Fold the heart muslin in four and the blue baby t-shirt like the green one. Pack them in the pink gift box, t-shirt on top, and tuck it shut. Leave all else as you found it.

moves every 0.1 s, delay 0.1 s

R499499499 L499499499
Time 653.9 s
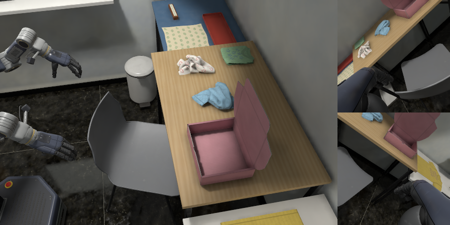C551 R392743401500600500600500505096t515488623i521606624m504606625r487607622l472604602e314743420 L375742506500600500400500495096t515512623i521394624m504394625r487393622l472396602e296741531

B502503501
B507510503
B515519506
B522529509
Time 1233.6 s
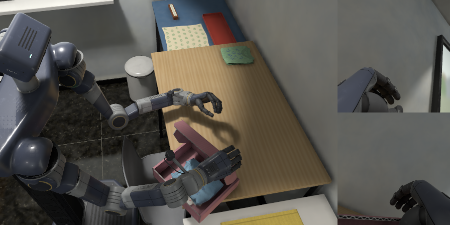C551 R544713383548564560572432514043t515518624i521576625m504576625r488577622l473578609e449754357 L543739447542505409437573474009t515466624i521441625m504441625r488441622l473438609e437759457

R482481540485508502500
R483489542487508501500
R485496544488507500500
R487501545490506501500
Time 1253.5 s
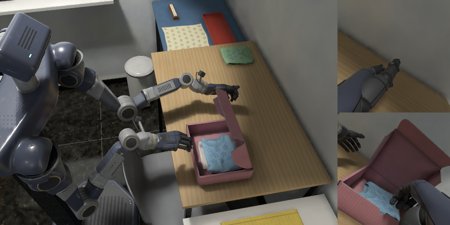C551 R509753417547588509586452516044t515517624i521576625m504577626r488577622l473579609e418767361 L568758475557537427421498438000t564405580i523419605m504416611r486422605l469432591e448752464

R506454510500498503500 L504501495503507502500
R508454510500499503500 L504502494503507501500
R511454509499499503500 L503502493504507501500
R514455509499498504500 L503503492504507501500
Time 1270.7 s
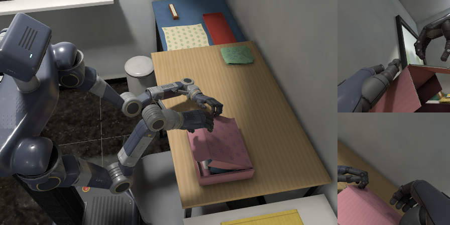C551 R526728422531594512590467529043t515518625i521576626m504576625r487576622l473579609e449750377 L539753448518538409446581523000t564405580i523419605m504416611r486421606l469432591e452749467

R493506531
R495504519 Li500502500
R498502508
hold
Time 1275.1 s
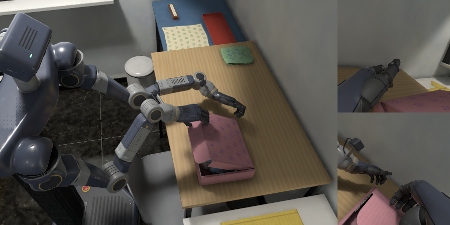C551 R525738434535593511589463528043t515518624i521576626m504576625r487576622l473579609e444753380 L566760454516550415403525497000t564405580i523420605m504416611r486421606l469432591e460739470

Rt499500500 L510515498501493513500
L504520496501494512500
L497523493501495510500
L492516494500497506500
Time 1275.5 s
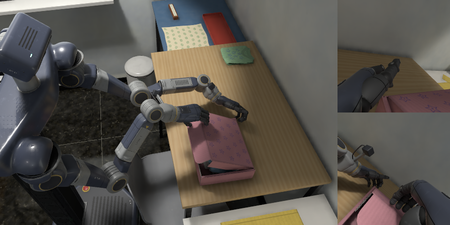C551 R525738434535593511589463528043t515518624i521576626m504576625r487576622l473579609e444753380 L570768453514554417401507487000t564405580i523420605m504416611r486421606l469432591e463735471

L490506496
L492500497
hold
Rt500499501
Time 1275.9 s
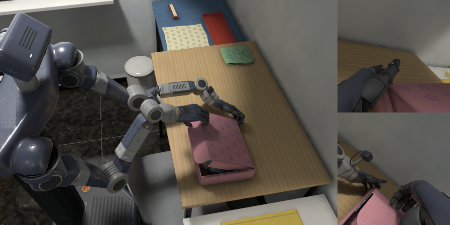C551 R525738434535593511589463528043t515518624i521576626m504576625r487576622l473579609e444753380 L567771452514554417401503485000t564405580i523420605m504416611r486421606l469432591e460740468

Lr501501500
hold
R499500499
R500502500501500498500 Lr500501500
R502505501501501495500
R502506500502501494500
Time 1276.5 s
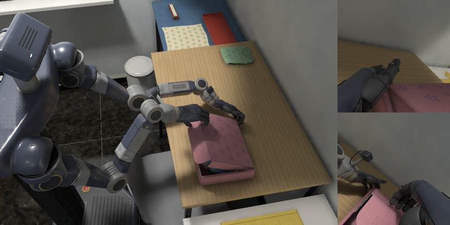C551 R525738435536593512588462528045t515516625i521576626m504576625r487576622l473579609e443753379 L567771452514554417401503486000t564405580i523420605m504416611r487421606l469432591e460740468

R502507500502500494500t500503499
R502507499502500493500t501504499
R502507499502500493500 Lr500502500
R501508499502500494500
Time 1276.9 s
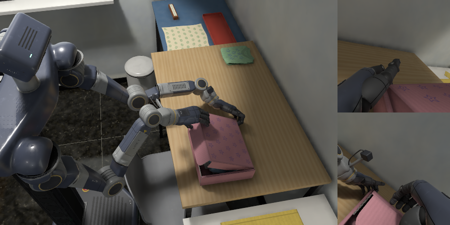C551 R526741435544589514585454526046t514515624i521576626m504576625r487576622l473579609e439757377 L567771452514554417401503486000t564405580i523420605m504416611r487421606l469432591e460740468

R501509500501500495500t502505500
R501510500501500496500 Li500500499
R501510500502500496500
R501510499502500496500t502505500
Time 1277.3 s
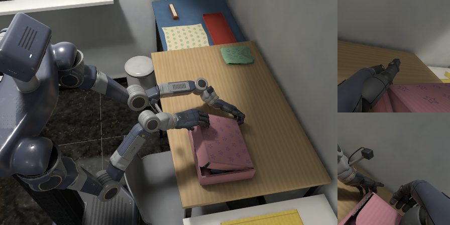C551 R527744435550585515581448525045t514516624i521576626m504576625r487576622l473579609e436760374 L567771452514554417401503486000t564405580i523419605m504416611r487421606l469432591e460740468

R501511499501500496500t502506500
R500510500501500496500
R500509500501500496500t501506499 Li500501500r500503499
hold
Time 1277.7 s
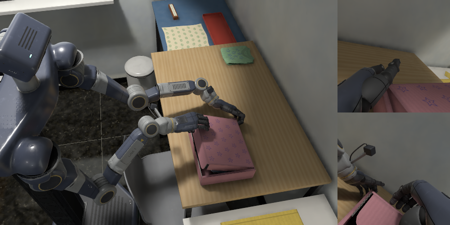C551 R527748435555582517578443524044t515517625i521576626m504576625r487576622l473579609e432762371 L567771452514554417401503486000t564405580i523419604m504416611r487421606l469432591e460740469

hold
hold
R501501500 Lr500504499
R502501500
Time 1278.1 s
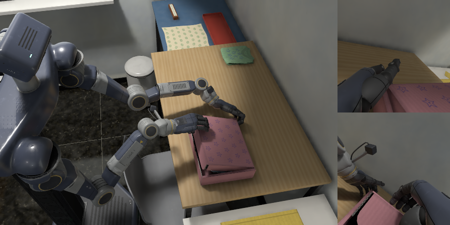C551 R527750435556581517577441524043t515518624i521576626m504576625r487576622l473579609e431762370 L567771452514554417401503486000t564405580i523419605m504416611r486421606l469432591e460740469

R503502500t501504500 Li500502501
R503502500 Lr501504499
R501505500501500498500
R499507500501500496500
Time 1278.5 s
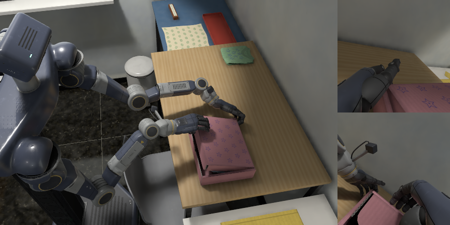C551 R528750435556581517577441524044t515517624i521576626m504576625r487576622l473579609e431762370 L567771452514554417401503486000t564405580i523420605m504416611r487421606l469432591e460740469

R498509499501500496500t502505501
R497509499502500496500 Li500501499
R498508499502500496500
R498507500501500496500
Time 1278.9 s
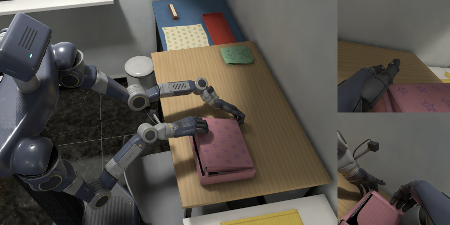C551 R527754435560577519574437523043t515517625i521576626m504576625r487576622l473579609e427764368 L567771452514554417401503486000t564405580i523420605m504416611r487421606l469432591e460740469

R499504500
Rt502505499 Lr500504499
hold
hold
Rt501504499
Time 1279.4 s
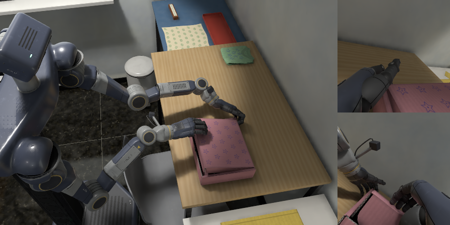C551 R527756435562576519572435523043t515518625i521576626m504576625r487576622l473579609e425765367 L567771452514554417401503486000t564405580i523420605m504416611r486422605l469432591e460740469

hold
Rt501503500
R500500499500500501500t501498500i500504500m500504500r500505500l500504500
R500500499499500505500 Lr501504500
R500499499498500509500t501498500
R498499499497500512500t501499500r500501500
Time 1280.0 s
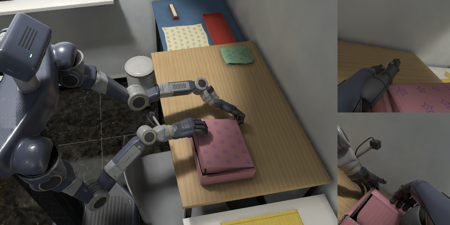C551 R527756435560578519574438523049t515515624i521579626m504579625r487580622l473582609e426764368 L567771452514554417401503486000t564405580i523420605m504416611r487422605l469432591e460740469

R497499499496500513500m500501500 Li500500501
R498498499496500513500 Li500499500r500501499
R498498499496500513500
R498500499496500512500t499500500
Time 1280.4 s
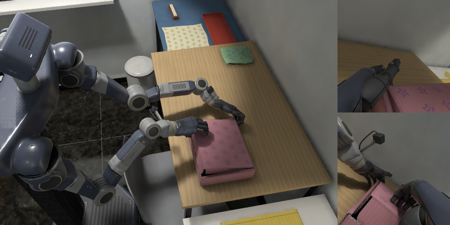C551 R526756434544589514585454526052t516514624i521581626m504581625r487581622l473583609e432761371 L567771452514554417401503486000t564405580i523420605m504416611r487424605l469432591e460740468

R498502500497500511500i499499500 Lr500499500
R498504500498500509500m500498500 Lr500499501
R498505499498500507500 Lr500498501
R498505499499500505500m501498500
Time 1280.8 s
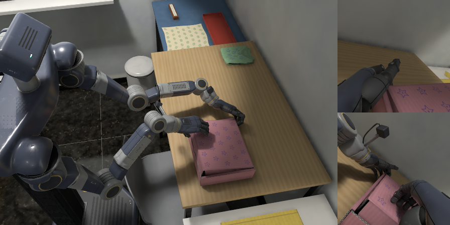C551 R525757434529595509591469528052t515514624i521581626m504582625r487581622l473583609e438758375 L567771451514554417401503486000t564405580i523420605m504416611r487423605l469432591e460740468

R498506499499500503500m501497500
R498506499
R498505499
R498503499
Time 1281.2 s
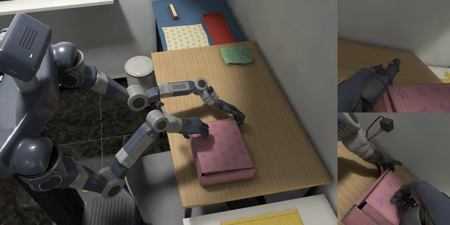C551 R524760434525597507592474529052t515514624i521580626m504581626r487581622l473583609e439757376 L567771451514554417401503486000t564405580i523420605m504416611r487422606l469432591e460740468

hold
Rm500497499
hold
R499501499
R498503499501500499500
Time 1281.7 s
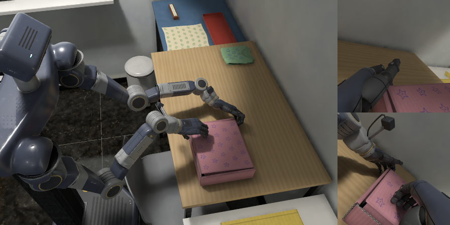C551 R524761434525597508592474529051t515514624i521580626m504580625r487581622l473583609e438758376 L567771452514554417401503486000t564405580i523420605m504416611r487422606l469432591e460740468

R498505499m499498500
R498505499500500499500
R499505499
R499505499
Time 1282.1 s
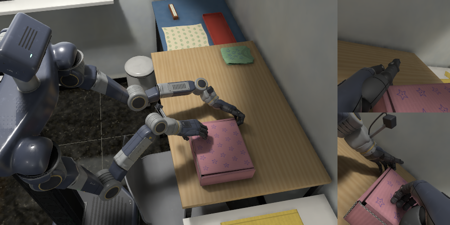C551 R524763434526596508592472529051t515514624i521580626m504579625r487581622l473583609e437759375 L567771452514554417401503486000t564405580i523420605m504416611r487422606l469432591e460740468

R499503499m500499501
R499502499m500500501
hold
hold
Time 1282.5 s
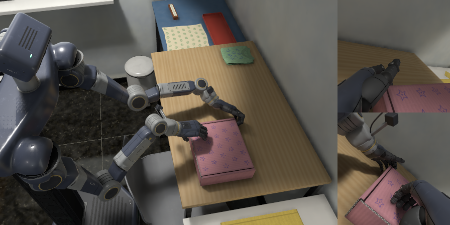C551 R524764434526596508592473529051t515514624i521580626m504579626r487581622l473583609e436759374 L567771452514554417401503486000t564405580i523420605m504416611r487422606l469432591e460740468

R499501499m500501500
R499502499
hold
R500501500m501501500
hold
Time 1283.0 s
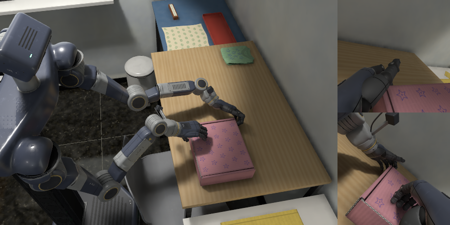C551 R524765434526596508592472529051t515514624i521580626m504579625r487581622l473583609e436759374 L567771452514554417401503486000t564405580i523420605m504416611r487422606l469432591e460740468

hold
R499500499m500501500
hold
R499499499m500501500
R499495499
R498490499501500499500
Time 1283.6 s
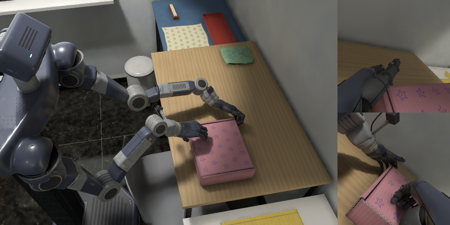C551 R524765434526596508592473529051t515514624i521580626m504580625r487581622l473583609e436759374 L567771452514554417401503486000t564405580i523420605m504416611r487422606l469432591e460740468

R496485499501500497500
R494483499501500496500
R493482498501500495500
R492483498502500495500
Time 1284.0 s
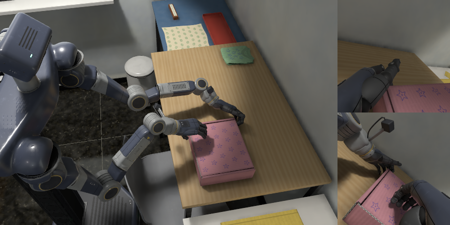C551 R523760434530595509591469528052t515514624i521580626m504581625r487581622l473583609e436759374 L567771452514554417401503486000t564405580i523420605m504416611r487422606l469432591e460740468

R494487498502500496500
R496492499501500497500
hold
hold
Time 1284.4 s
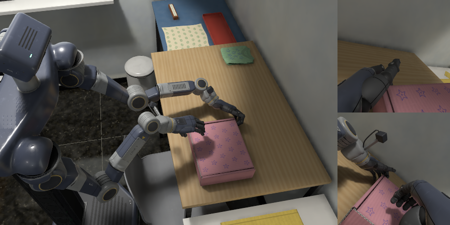C551 R521754434535593511589463528052t515514624i521580626m504581625r487581622l473583609e434760373 L567771451514554417401503486000t564405580i523420605m504416611r487422606l469432591e460740468

hold
R499497499t500503500i500498500m500499500r500497500l500498500 L500498502
R499494498t501514498i500493499m500497499 L501498506
R498493493t500505500i500497500m500499500 L499497512
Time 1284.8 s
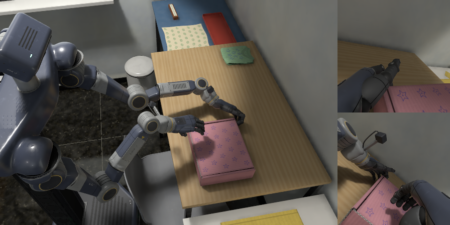C551 R521753434536593511589463528049t515515624i520579626m504580625r487580622l473582609e435760373 L568771452514554417401503486000t564405580i523420605m504416611r487422606l469432591e460739469

R496493487499499501500t501514498i500492499m500495500 L496496517501500500500
R495490481499499502500t499493501i501502500m500499501 L490487522503500500500
R494485477499499503500 L485475524506500500500
R495483474499498503500 L481467520509501500500e490510508
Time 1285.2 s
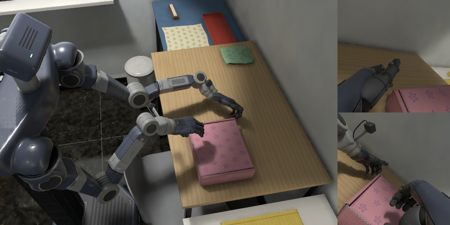C551 R520750428534594511589465529038t515522624i521574625m505577625r487578622l473581609e435760372 L565767461514557419401504486000t564405580i523419605m504416611r487422606l469432591e460739472

R496485473499498502500 L481463514510501500500e491508508
R498490472499498502500 L479463507512501500500e493507504
R500493470499498503500 L476466503514501499500
R502496469499498503500 L474472498515502499500
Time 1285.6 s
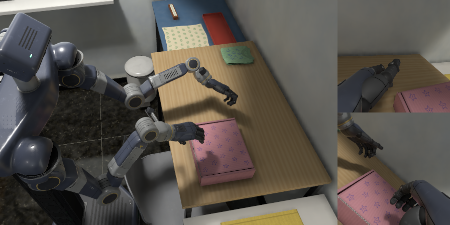C551 R519744416530595510589469532046t514516624i521577625m505578626r487578622l473581609e437760370 L556753467514570429401506487000t564405580i523419605m504416611r487422606l469432591e455744474

R502498470499498503500 L473479493515502500500
R502498470499498503500 L473483490516502500500
R502498470499498503500 L473485488516502499500
R502498469499499503500 L473486486516502499500
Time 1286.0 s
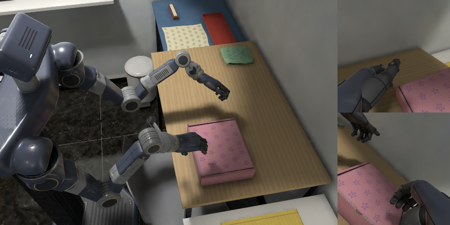C551 R520743403525596509590473535046t514516624i521577625m505578626r487578622l473581609e439760367 L545744465513584448401509491000t564405580i523419605m504416611r487422606l469432591e452748473

R502498470499499502500 L472487483515502500500
R502498470499498502500 L472491476514501500500
R502499470499498503500 L473494469513501500500
R503499470499498503500 L475497464512501500500
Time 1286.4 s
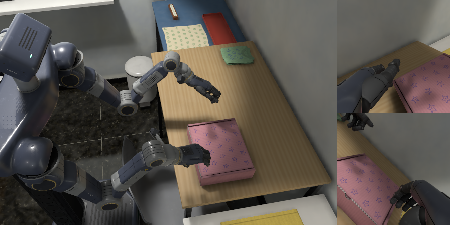C551 R522743390521597509590477538046t514516624i521577625m505578626r487578622l473581609e441759364 L533740457513594467401512494000t564405580i523419605m504416611r487422606l469432591e448751471

R503498470499498503500 L477500461510501500500
R502498470499498503500 L478501461509501500500
R502499470499499503500 L478501461508501500500
R502498470499499502500 L478501461508501500500
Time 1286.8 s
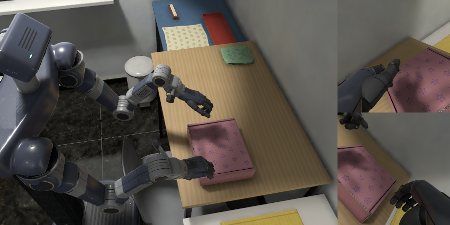C551 R523743377516598508589482541046t514516624i521577625m505578626r487578622l473581609e445757360 L524741441513598482401512497000t564405580i523419605m504416611r487422606l469432591e445754465

R502498471499498502500 L478501461509501500500
R502498471499498503500 L478501461509501500500
R502498472498498503500 L479501463508501500500
R501499479 L484501473506501500500
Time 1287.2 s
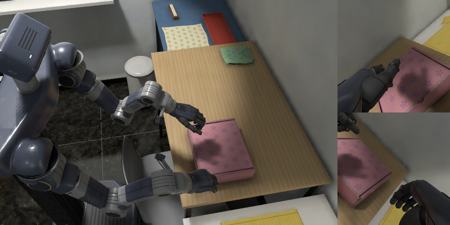C551 R525742364512599506589486544046t514516624i521577625m505578626r487578622l473581609e449755356 L515741424512599495401512500000t564405580i523419605m504416611r487422606l469432591e445754459

R500499487 L489500483504500500500
R500499495500500500500 L494500493
hold
R499499501
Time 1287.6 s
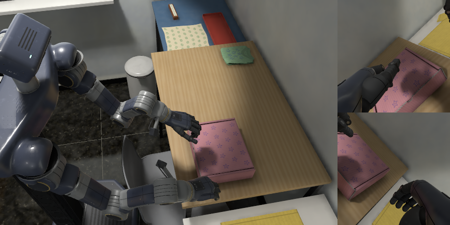C551 R525742358511599506589487544046t514516624i521577625m505578626r487578622l473581609e451753353 L511742417513599500401513501000t564405580i523419605m504416611r487422606l469432591e446754455

hold
hold
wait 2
R499499502 L499500501
hold
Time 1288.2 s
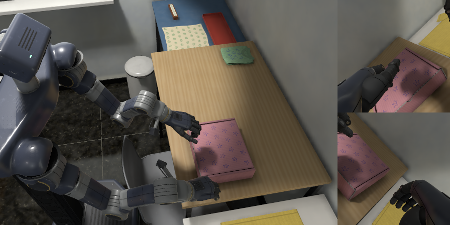C551 R525742358511599506589487544046t514516624i521577625m505578626r487578622l473581609e451753353 L512742417512599500401512501000t564405580i523419605m504416611r487422606l469432591e446754455

hold
L499499501
hold
B498501500
B491504499
R498499501 B481508499
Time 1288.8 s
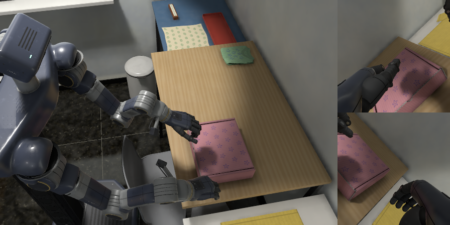C551 R525742359511599506589487544046t514516624i521577625m504578626r487578622l473581609e451753354 L512742418512599500401512501000t564405580i523419605m504416611r487422606l469432591e446754456

B470513498
B461517498
B454521497
B448523496
